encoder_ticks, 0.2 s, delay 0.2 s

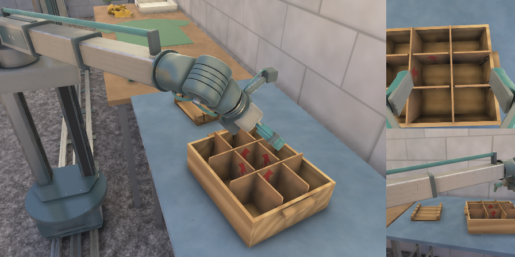R joints -31 96 253 260 41 -80 -71, 852 653 1084, -12 68 -73, 98 18 0, 95. Torso joints 665. Camera 1331 333 1484, -78 24 -57, 30 95 0
1695,3135,253,260,2511,1138,1240,95,665

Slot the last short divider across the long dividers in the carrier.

done
